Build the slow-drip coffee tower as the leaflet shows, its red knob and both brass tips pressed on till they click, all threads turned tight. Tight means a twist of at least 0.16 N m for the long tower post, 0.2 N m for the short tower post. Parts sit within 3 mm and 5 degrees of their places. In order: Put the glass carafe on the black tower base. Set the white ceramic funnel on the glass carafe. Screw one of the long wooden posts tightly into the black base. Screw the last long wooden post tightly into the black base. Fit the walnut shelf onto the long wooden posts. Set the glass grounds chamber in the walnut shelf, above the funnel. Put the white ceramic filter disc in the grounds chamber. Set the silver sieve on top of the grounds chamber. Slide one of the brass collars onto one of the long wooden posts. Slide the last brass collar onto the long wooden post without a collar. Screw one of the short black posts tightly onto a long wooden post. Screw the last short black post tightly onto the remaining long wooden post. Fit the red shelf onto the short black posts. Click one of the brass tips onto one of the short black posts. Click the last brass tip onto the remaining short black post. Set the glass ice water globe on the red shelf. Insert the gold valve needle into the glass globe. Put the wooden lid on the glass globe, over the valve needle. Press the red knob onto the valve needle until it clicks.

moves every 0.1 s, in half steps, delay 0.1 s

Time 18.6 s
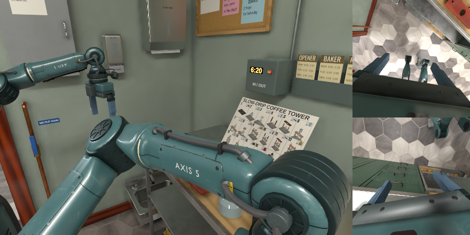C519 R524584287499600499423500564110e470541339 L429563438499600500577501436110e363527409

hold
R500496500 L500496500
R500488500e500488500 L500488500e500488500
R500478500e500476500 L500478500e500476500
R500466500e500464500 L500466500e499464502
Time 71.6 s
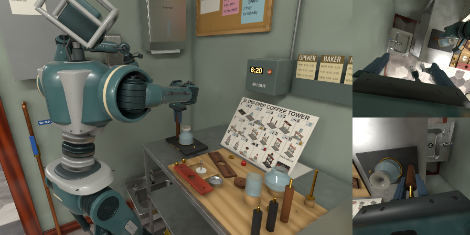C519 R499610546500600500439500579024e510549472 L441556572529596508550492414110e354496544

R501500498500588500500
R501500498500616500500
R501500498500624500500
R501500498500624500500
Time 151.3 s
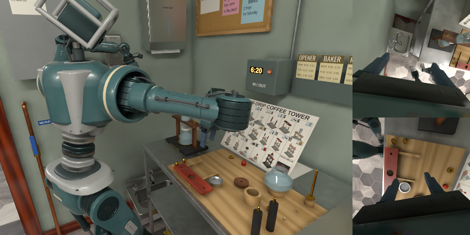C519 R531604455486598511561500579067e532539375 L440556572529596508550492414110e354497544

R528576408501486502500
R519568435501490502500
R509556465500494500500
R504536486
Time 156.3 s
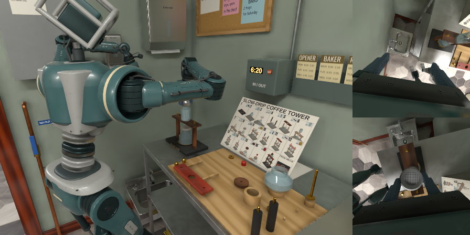C519 R510577528490598517587501549057e532538447 L441556572529596508550492414110e354497544

hold
hold
hold
R501502498
R501506498
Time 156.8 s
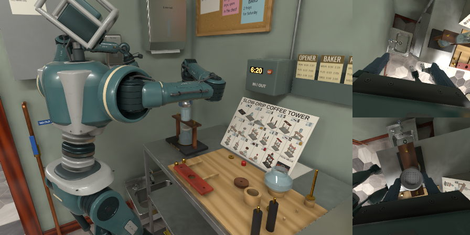C519 R510579528490598518587500549057e533539447 L440556572529596508550492414110e354497544

R501510498
R500512500
R500510500
R500510500
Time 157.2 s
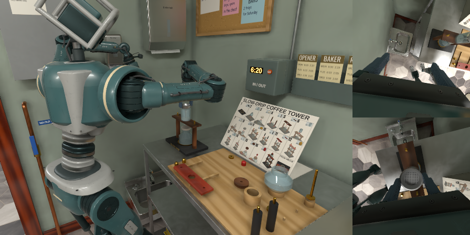C519 R510581528490598518587501549057e533540447 L440556572529596508550492414110e354497544

R500510500
R500510500
R500510500
R500510500
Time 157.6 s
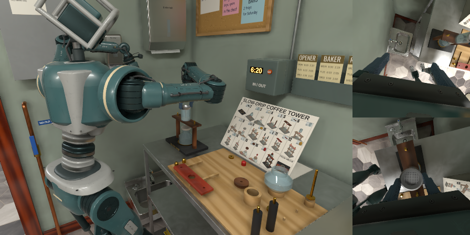C519 R510583528490598518587500549057e533541447 L440556572529596508550492414110e354497544

R500510500
R500512500
R500500500
hold
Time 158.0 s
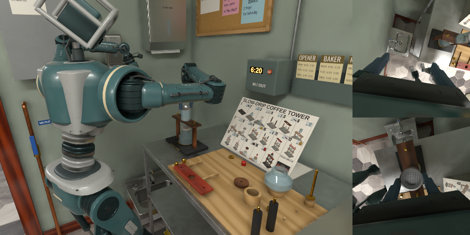C519 R510583528490598518587500549057e533541446 L440556572529595508550492414110e354496544

hold
hold
hold
hold
R500500500500500500513
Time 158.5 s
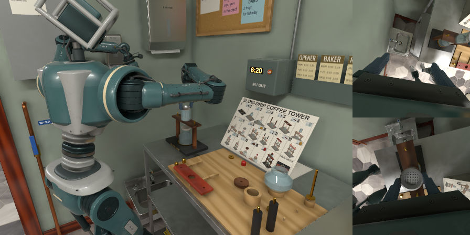C519 R510583528490598518587500549057e533541446 L440556572529596508550492414110e354497544

hold
hold
hold
R500494500
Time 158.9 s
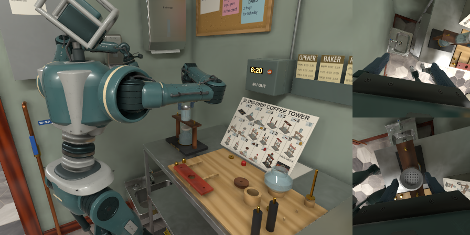C519 R510583528490598518587500549070e533541446 L440556572529596508550492414110e354497544

R501474498
R508456494
R526458480499500498497
R549474463495500497500
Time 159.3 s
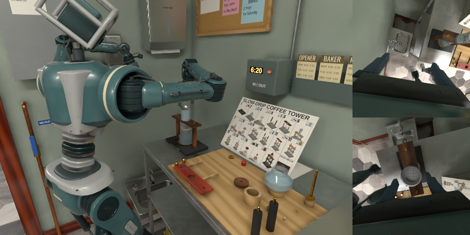C519 R512577527490598518587500549069e533539446 L440556572529596508550492414110e354497544

R575502443493502496492
R593526431491502496484
R596546426491500496500
R593556430491500496491
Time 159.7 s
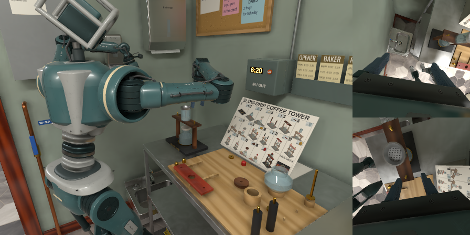C519 R528579515493599512588500548051e537538436 L441556572529596508550492414110e354497544

R591562431491500496500
R590568433491500496500
R587574436491500494500
R582580439493500494500
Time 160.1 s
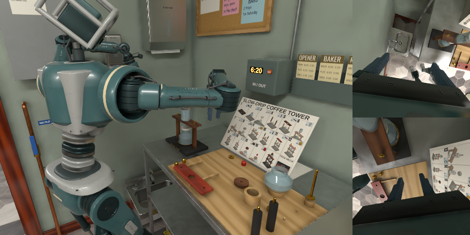C519 R545591502496600507587501549042e540542424 L440556572529596508550492414110e354497544

R576588441493500496500
R568592448493500496500
R554598460
R536594474497500497500
